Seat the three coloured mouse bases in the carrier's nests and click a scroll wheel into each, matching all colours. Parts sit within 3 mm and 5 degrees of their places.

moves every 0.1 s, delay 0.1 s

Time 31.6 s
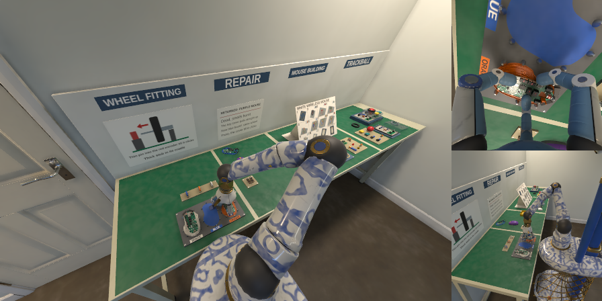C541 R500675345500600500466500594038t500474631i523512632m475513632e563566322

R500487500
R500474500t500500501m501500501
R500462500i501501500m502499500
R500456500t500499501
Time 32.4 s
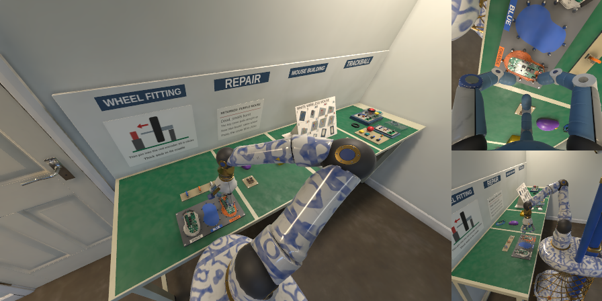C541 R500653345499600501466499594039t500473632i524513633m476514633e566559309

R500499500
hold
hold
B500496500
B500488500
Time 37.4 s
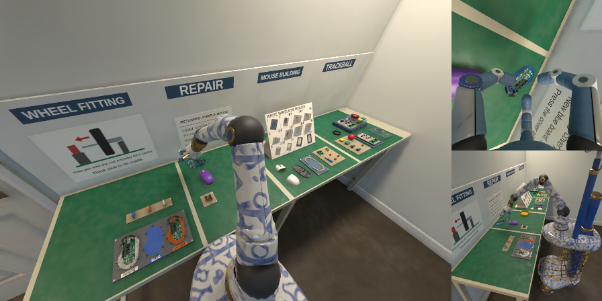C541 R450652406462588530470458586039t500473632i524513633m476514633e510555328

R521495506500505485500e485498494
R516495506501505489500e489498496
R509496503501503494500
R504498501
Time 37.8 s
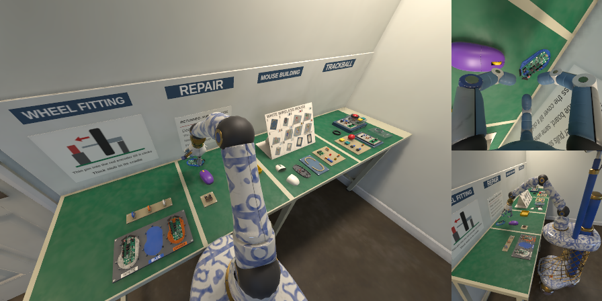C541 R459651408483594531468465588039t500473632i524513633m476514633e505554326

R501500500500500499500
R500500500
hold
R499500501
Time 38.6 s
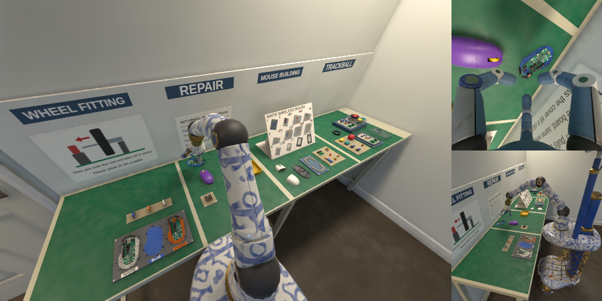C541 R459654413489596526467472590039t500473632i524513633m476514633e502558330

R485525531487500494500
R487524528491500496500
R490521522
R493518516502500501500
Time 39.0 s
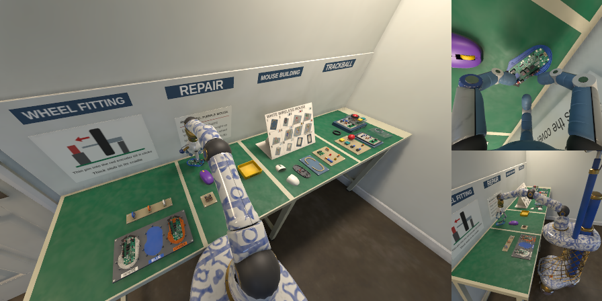C541 R453664425496600508466491594039t500473632i524513633m476514633e492586346

R496510509
R499503504
R499500502
hold
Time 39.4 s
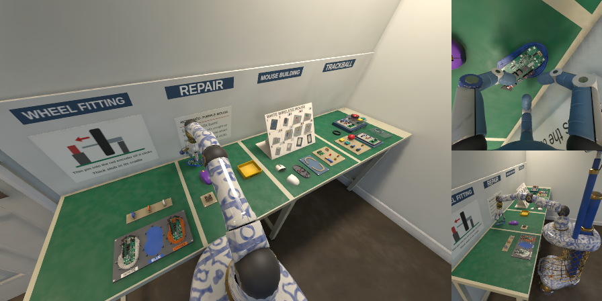C541 R452668428495599511466488593039t500473632i524513633m476514633e490596348

hold
R500507500
R499515500499500499500
R499517500498500499500
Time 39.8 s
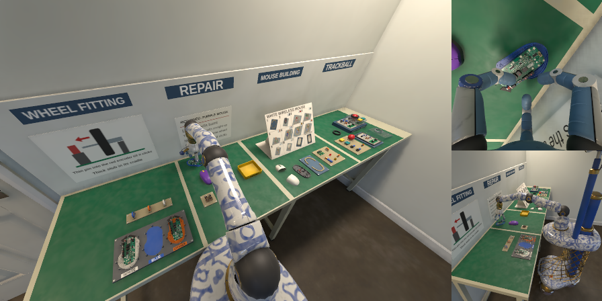C541 R452670428495599511466488593039t500473632i524513633m476514633e489596349

R499513500498500499500
R499508500
R499506500
R500505500
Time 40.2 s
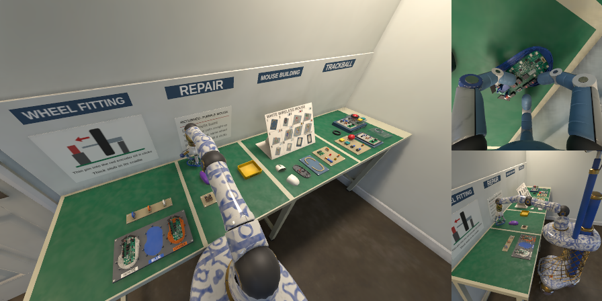C541 R451676428497600508466491594039t500473632i524513633m476514633e488603349

R501504500
hold
Rt500499502
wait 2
Rt500504501i495498500m504498500
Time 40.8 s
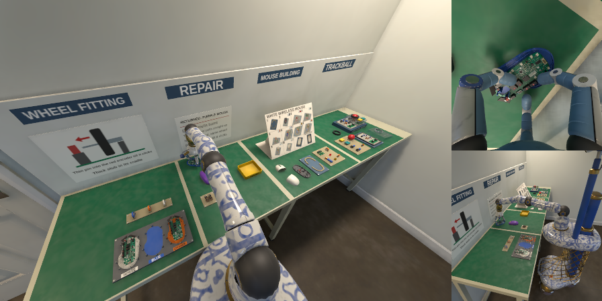C541 R451676428497600508466491594039t500473632i524513633m476514633e488604350

hold
Rt500500501i495498500m504498500
Rt500497501i495497500m504497500
Rt500498500i499499499m501499499
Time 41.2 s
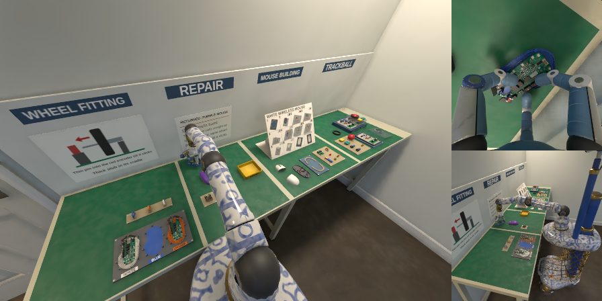C541 R451676428497600508466491594031t500476632i520512633m480512633e488604350

Rt500501500i497498498m503498498
R500502500t500502500i496498497m503499498
Rt500503500i495498497m504498498
Ri494497497
Rt500504499m504497498
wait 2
R500499500
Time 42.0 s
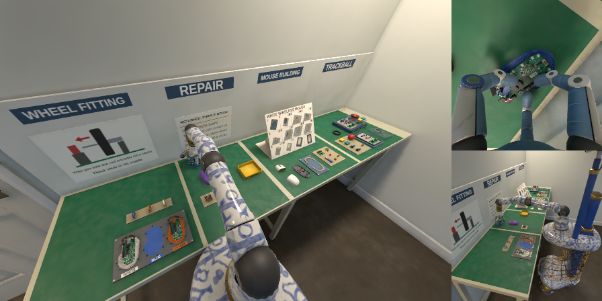C541 R451676428497600508466491593028t500476631i519511632m482511632e487604350

R500495500
R500489499t500502499i497498498m502496498
R499483497t500502500i499499500m501496499
R497474489500497500500t500501500i501501501m500497499
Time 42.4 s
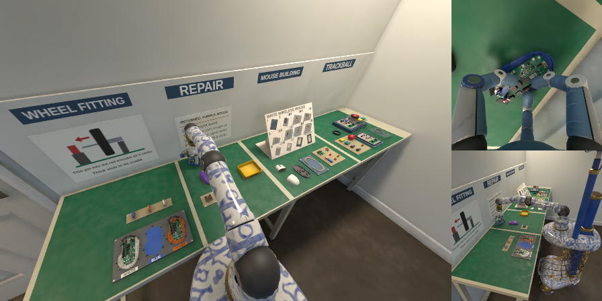C541 R451674428497600508466491594025t500476632i514508630m483512632e488602349

R495467479499492500500
R492467465499485499500i501501501
R490475454499479498500
R488485448499474498500t500502499i500499500m502498499
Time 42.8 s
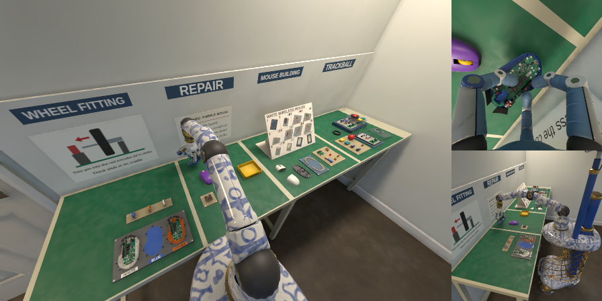C541 R449663419496600508455491589026t500476632i515509631m482511632e490585344

R487492445498472499500t500503498i499499499m502497499
R487497444498471499500i498499499m503497498
R487499445498471499500t500504498i498499499
R487499445498471499500
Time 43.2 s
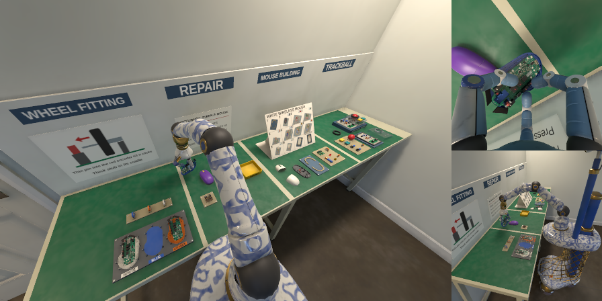C541 R444658396496600505424493565025t500476632i515508631m482511632e493566334

R488499446498471499500t500505498i497498499m505495498e507482484
R488500445498471500500t500505498
R487500446498471500500
R487500445499471500500
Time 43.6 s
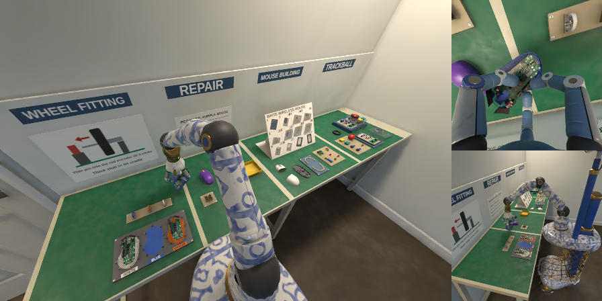C541 R438658373495600501404495528023t500477632i512507630m482512633e496557326

R487500445499471500500
R487499445498471501500i501501501m503494497
R487499446498472501500t500504498
R487500445498472501500m503495497
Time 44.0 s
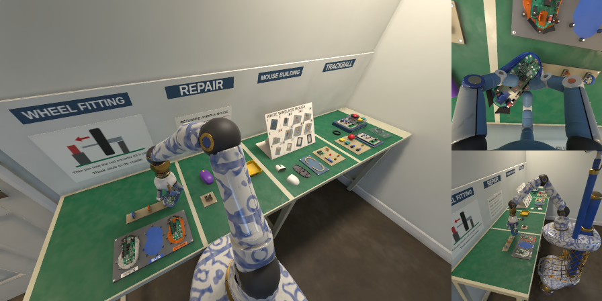C541 R432658350495600498401495485022t500477632i511506629m483512633e496551319

R488500445499472501500i501501501m502495498
R488502446499472502500
R488505447499473502500t500503499i501501501
R488511450498478501500
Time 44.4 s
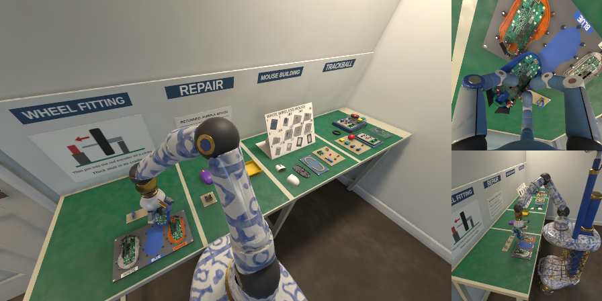C541 R427659326495600495416493446023t500477632i513507631m482512633e494549314

R489517455498484501500i501500500
R493520470499491501500m502496498
R497520484i501500500
R499513495
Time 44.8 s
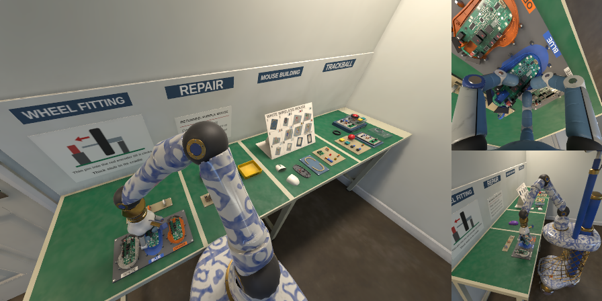C541 R422665308495600492433491427024t500477633i513508631m482511633e488550313

hold
hold
hold
hold
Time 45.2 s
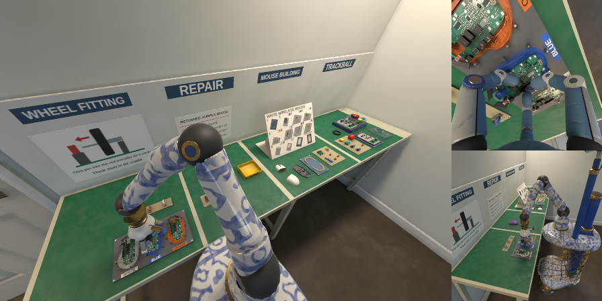C541 R422668306495600492433490427024t500477633i514508631m482511633e486552313

R500500500498499499500
R500500501496498498500
R499501502495497496500
R499502501494497495500
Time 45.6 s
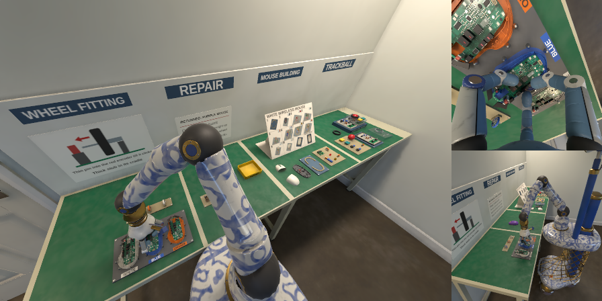C541 R422668307496599489434489426024t500477633i514508631m482511633e486553315

R499502502493497495500
R500502502492497496500
R500502502493497496500
R500501502494497495500
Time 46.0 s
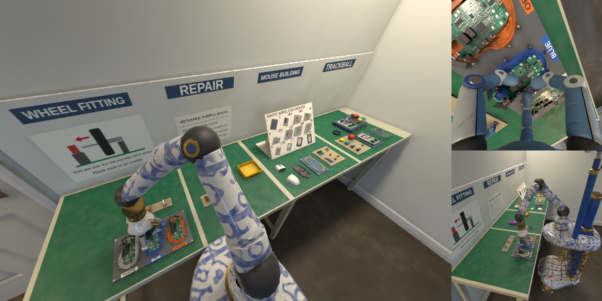C541 R422669307504598479436486424024t500477633i514508631m482511633e484559322

R500501501495498496500
R499501501496499497500
hold
R500500500
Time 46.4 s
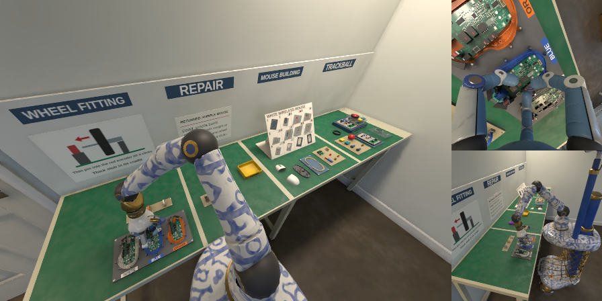C541 R422670307510595472438484423024t500477633i514508631m482511633e482563326

hold
hold
hold
R500501500498499499500
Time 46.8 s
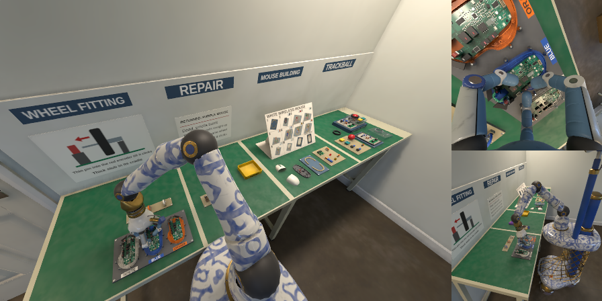C541 R422670307510595472438484423024t500477633i514508631m482511633e482564326

R500503500497498499500
R501504500497498499500
R501503500498499499500
R500503500e499505505
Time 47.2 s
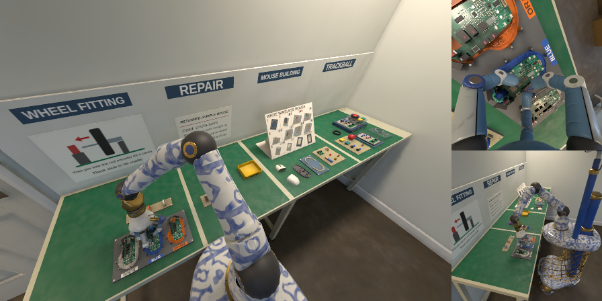C541 R422671307512594468439482423024t500477633i514508631m482511633e481566327

R500503500e499504504
R500503500
R500503500
hold
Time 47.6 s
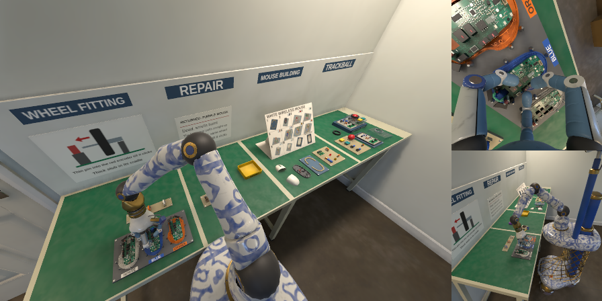C541 R422673307513594468439482423024t500477633i514508631m481511633e481568329

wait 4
Rt500501499m501498499
Rt500500499m501500500
R500499500t500499500i501501500m499501500
Rt500498500i502501500m498501500
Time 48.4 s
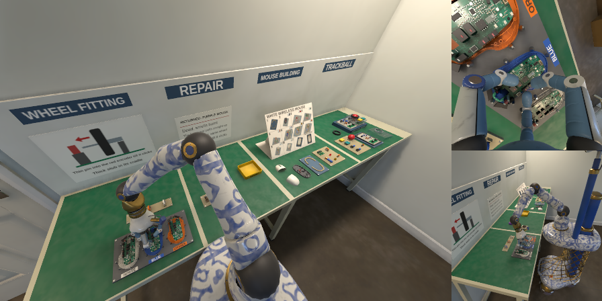C541 R422673307513594468439482423024t500477632i514508631m482511633e481568329

Rt500497500i503502500m497501500
Rt500495500i508505501m495502500
Rt500497500i508505501
Rm497501499
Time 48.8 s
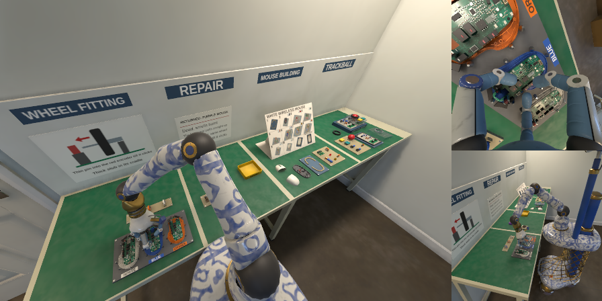C541 R422673307513594468439482423033t500473632i519511632m478513633e481568329

hold
hold
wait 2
R500496500
R500489500501501500500
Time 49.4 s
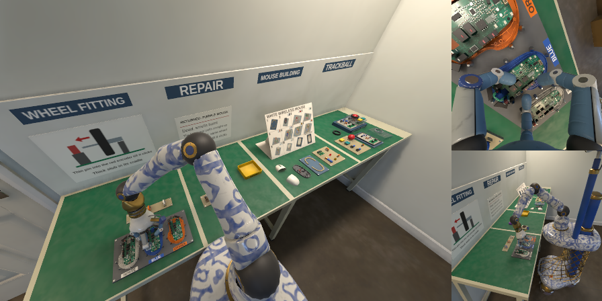C541 R422673307513594468439482423039t500472633i523514632m476513632e481568329

R501486499504502501500
R501486499508504502500
R501487498511506503500
R501487498513508504500
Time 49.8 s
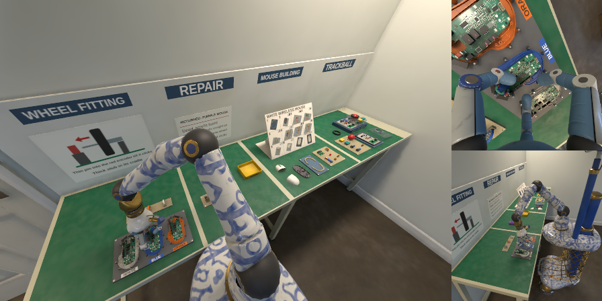C541 R422667307510596475436487424039t500472633i523514632m476513632e483562325

R501486499513508504500
R500486499513507504500
R500489499511506503500
R500492499508505502500
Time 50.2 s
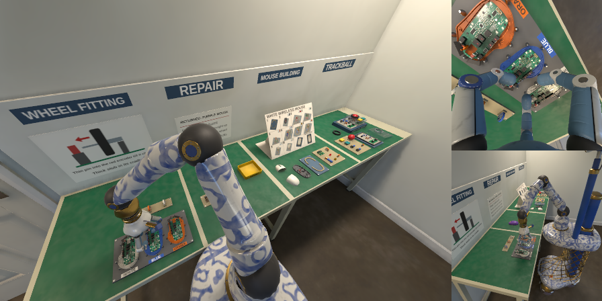C541 R422663307503600491429496430039t500472633i523514632m476513632e486552313

R500495499505503502500
hold
R501499500501501500500
hold
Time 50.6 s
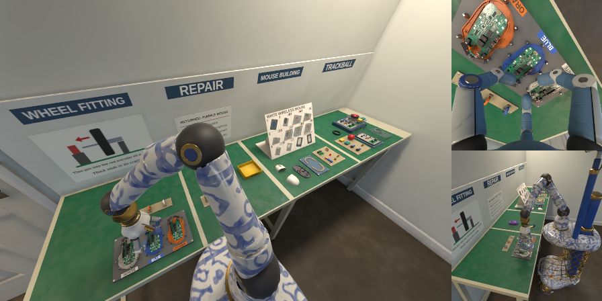C541 R422660307500600500426499433039t500472633i523514632m476513632e487548308

hold
Rt500498502i502501502m498501502
Rt500488509i512507510m488507510
Rt500469515i529517516m471517516
Rt500457513i539522513m461523513
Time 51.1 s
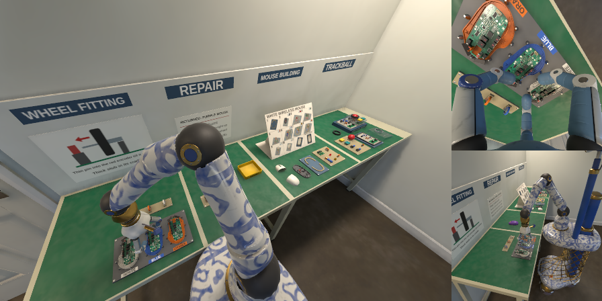C541 R422660307500600500425500434041t500471634i524514633m475514633e487548307

Rt500459505i536520505m465521505
hold
Rt500487498i511506498m490506498
hold
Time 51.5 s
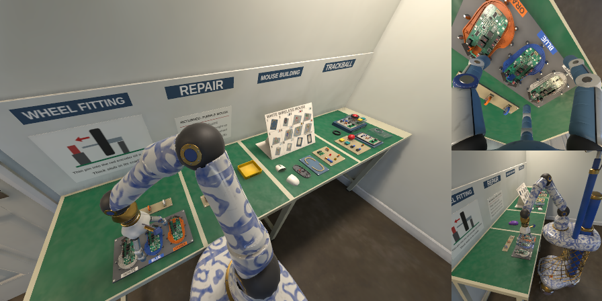C541 R422660307500600500425500434139t500423648i567538648m433539648e487548307

Rm498501499
B499501500
B497503500
B493507500
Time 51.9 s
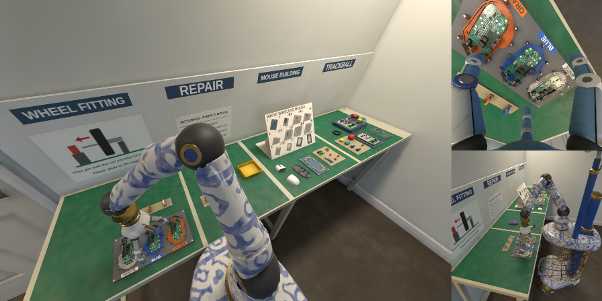C541 R422660307500600500425500434142t500417647i571541647m429541647e487548307

B489511500
B486515500
B483519500
B480522500
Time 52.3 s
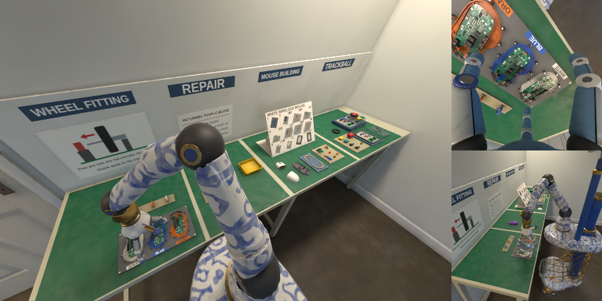C541 R422660307500600500425500434142t500417647i571541647m429541647e487548309

B477524500
B474527500
B473529500
B471531500
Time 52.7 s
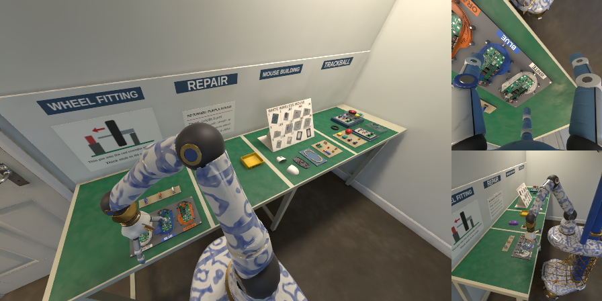C541 R422660307500600500425500434142t500417647i571541647m429541647e487548309

B470532500
B469533500
B468534500
B468533499
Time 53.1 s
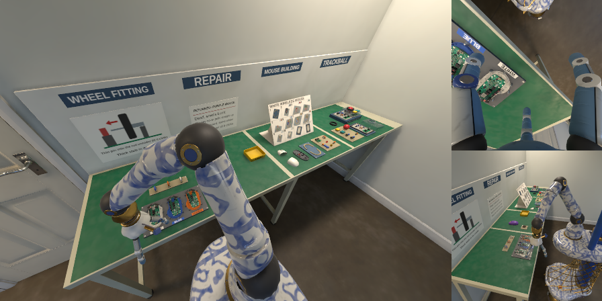C541 R422660307500600500425500434142t500417647i571541647m429541647e487548307

B468533500
B469533500
B471532500
B473529500
